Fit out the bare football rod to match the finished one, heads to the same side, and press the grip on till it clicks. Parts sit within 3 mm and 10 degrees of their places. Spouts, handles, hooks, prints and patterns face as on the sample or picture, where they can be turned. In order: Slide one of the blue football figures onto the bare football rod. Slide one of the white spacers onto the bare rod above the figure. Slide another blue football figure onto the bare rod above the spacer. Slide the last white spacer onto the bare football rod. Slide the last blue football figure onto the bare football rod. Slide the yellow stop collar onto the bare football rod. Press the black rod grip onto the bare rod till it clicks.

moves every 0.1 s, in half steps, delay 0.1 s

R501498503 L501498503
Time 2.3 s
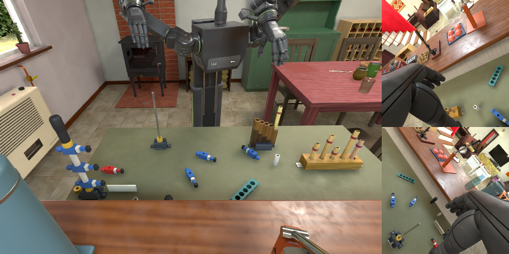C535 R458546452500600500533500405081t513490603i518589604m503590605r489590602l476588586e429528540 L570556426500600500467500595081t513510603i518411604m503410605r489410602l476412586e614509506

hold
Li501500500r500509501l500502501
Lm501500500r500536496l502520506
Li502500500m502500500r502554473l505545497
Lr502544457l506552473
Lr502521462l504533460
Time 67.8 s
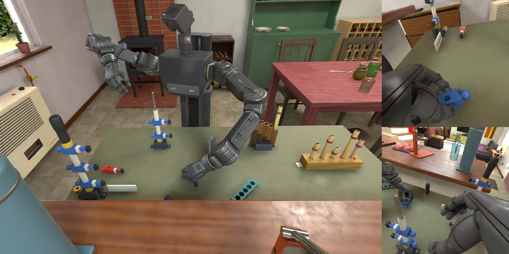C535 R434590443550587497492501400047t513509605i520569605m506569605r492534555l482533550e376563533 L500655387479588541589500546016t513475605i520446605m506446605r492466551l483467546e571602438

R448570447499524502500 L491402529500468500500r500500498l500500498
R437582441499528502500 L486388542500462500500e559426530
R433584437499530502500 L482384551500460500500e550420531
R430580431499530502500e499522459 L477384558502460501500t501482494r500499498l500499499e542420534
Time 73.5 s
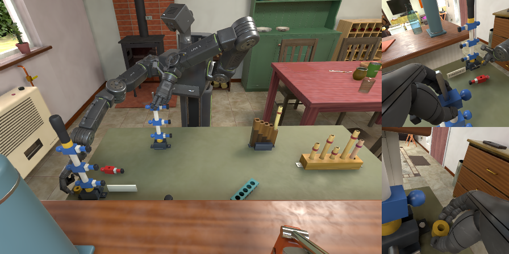C535 R391660371530588464423500436027t513518605i520557605m506558605r492534555l482533550e410606475 L464606436453588500502501600022t512478605i520444605m506444606r491464547l482465543e556541457

Rm499495500 Lt501505500r500502505l500502504
Rt500501499i500500499m500495500 Lm500498500r500501504l500501503
Rt500504499i499497499m500499500
Rt500510498i499495499m500499499r500500499l500500499 Lr500500502l501500501
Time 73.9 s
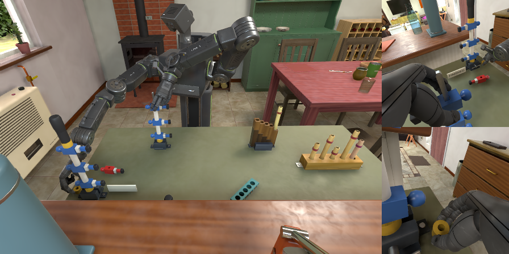C535 R391660371530588464423500436022t513519605i520554605m505554606r492534555l482533550e410606475 L464606436453588500502501600034t513484605i520438605m506437606r491466551l482467547e556541457

R502496505t501514497i499493499m500497498r500500497l500500498 L504496501t500502500i500498501m500498500l501500501
R503480514500496500500t501511498i499494499 L517482496499498502500t500503500i500497500m500497500r500500502l500500501
R504458527500492500500i499494498l501500498 L536466486499494504500i500497500l500500501
R510436551500488500500r500500498l501501498e418412549 L556454462500490506500r500500502l500500501e568508512
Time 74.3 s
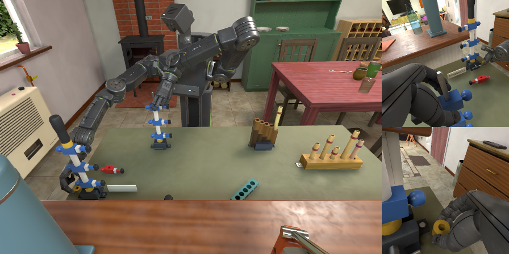C535 R391658372530588464424500435020t513522605i520553606m506554605r492534553l482533548e406602477 L465604435453588499501501600038t513486605i520436605m506435606r492466553l482467548e559541458

R516420573500484500500t501511497r500500498e409398567 L568452437501488509500l500500501e580520510
R524414591501480498500t501513497i499493498m499495498r500500498l500500498e408408584 L571464408500488511500r500500502l500500501e579538497
R533410597501478498500t501514496r500500498l500500498e416426592 L569480392500488511500l500500501e570560476
R538408595501478498500r499500498 L562500381498486510500l501500501e554566468
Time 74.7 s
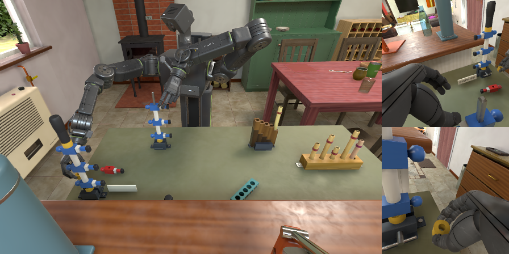C535 R394645384533588467430499428019t513522605i520553606m505554605r492534551l483533546e390585491 L476597423448585496494501600040t513487605i520435605m506435606r492466555l482467549e573547458

R543408592502478501500r499500498l500500498 L555516378498486510500e536560469
R547410592503478499500i499492498r500501498 L551530378498486510500e523556470
R552410592503478499500 L545540380498486510500e517566464
R558408588501478498500 L543550381496486509500
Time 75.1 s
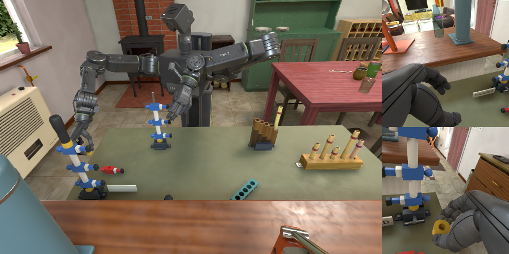C535 R401629400537588472440500420019t513522604i520553606m505554605r492534548l482534544e381575506 L485599401443582492487500599040t513487605i520434605m506435606r492466556l482467550e579558453

R562410583500478500500 L540558383496486509500
R568410579503478499500t502513497m500494498r499501499l500501499 L537566386496486509500
R571412576503476499500 L534572389498486510500
R576412573503476499500e499468540 L529580393496486509500e479564461
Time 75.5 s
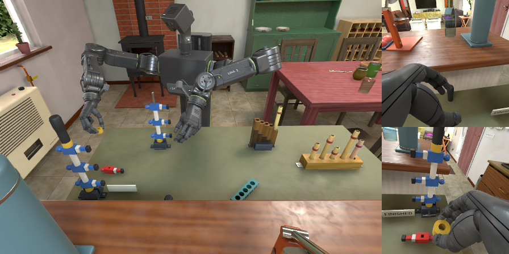C535 R412614414540588476450500413019t513522605i521552606m505554605r492535547l482534543e378570517 L492610380440579487479500598040t513487605i520434605m506435606r492466556l482467550e578568447

R580412569500478500500e504466534 L527584399496486509500e474568462
R584414564500478500500e508464523 L523590404496484511500e467568463
R589416559500478500500e512464513 L518594412496486511500e460564465
R593418552503478499500e518462503 L508588430496488509500
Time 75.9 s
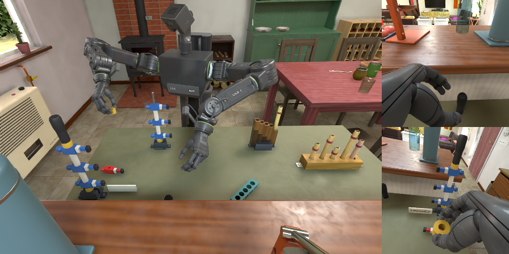C535 R424601425543588481460499408019t513522605i521552606m505554605r491536547l482534543e378565522 L496623364437575482472500596040t513487605i520434605m506435606r492466556l482467550e575577442

R599420548503478499500e524460493 L500574452497490507500
R606426542503476499500e532458485 L497546475
R609432535500478500500
R600450525500480500500
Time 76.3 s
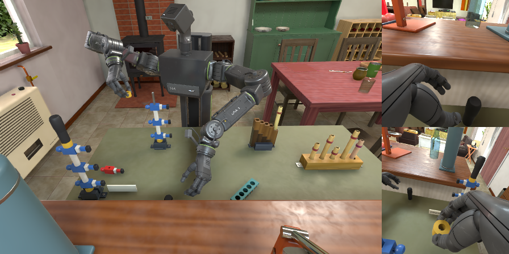C535 R443586434545588488474500403019t513522605i521552606m505554605r491536547l482534543e384556521 L498636353435572477466500594040t513487605i520434605m506435606r492466556l482467550e570586438

R585468514500484500500
R553484506
hold
Rt501509498i499494498m500497499r500501500l500501500
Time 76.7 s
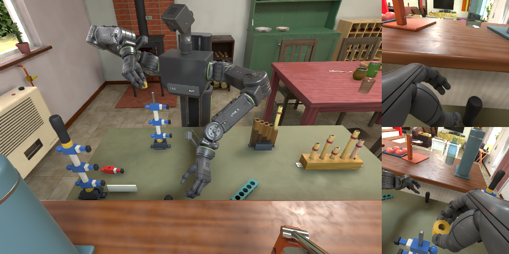C535 R457580436545589492482500402019t513522605i521552606m505554605r491536547l482534543e388552517 L498637353435572476466500594040t513487605i520434605m506435606r492466556l482467550e569586437

hold
hold
R513500501
R526502500
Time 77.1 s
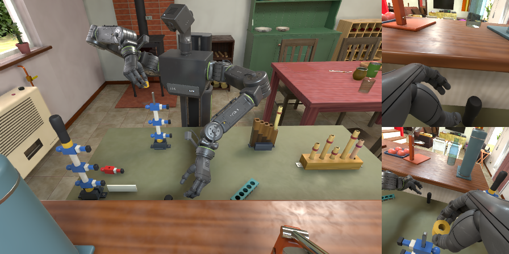C535 R457580436546589492483500402019t513521605i521552606m505554605r491536547l481535543e388552517 L497637353435572476466500594040t513487605i520434605m506435606r492466556l482467550e569586437

R535508499497500503500
R534514501
R525520501497500503500
R513522501e507494492
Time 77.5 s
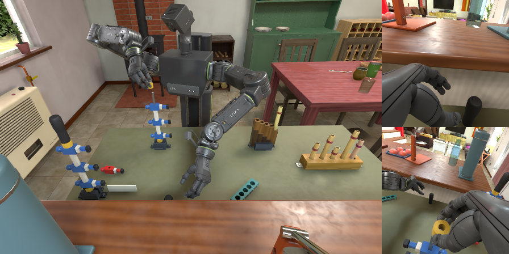C535 R462582435545589491483499402019t513521605i521552606m505554605r491536547l481535543e391550514 L497637353435572476466500594040t513487605i520434605m506435606r492466556l482467550e569586437

R506520502
R501516503
R499514504
R499514502
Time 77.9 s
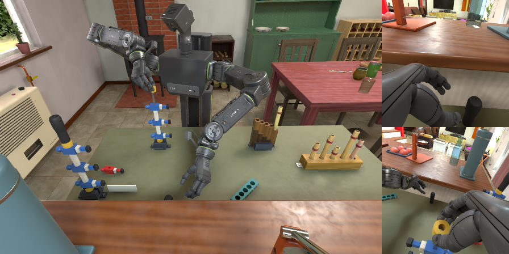C535 R464585435544589490483498402019t513521605i521552606m505554605r491536547l481535543e392550514 L497637353435572476466500594040t513487605i520434605m506435606r492466556l482467550e569586437

R499514502
R501514503
hold
L499498502
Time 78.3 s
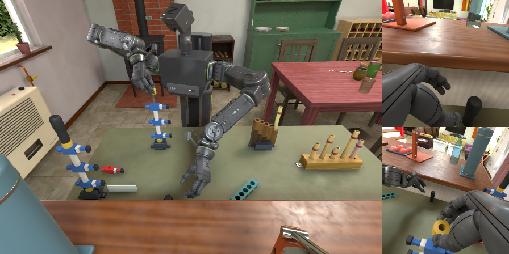C535 R464588435544589490483498402019t513521605i521552606m505554605r491536547l481535543e391551513 L497637353435572476466500594040t513487605i520434605m506435606r492466556l482467550e569586437

hold
hold
R499518502 L484506496
R501536503 L469512492
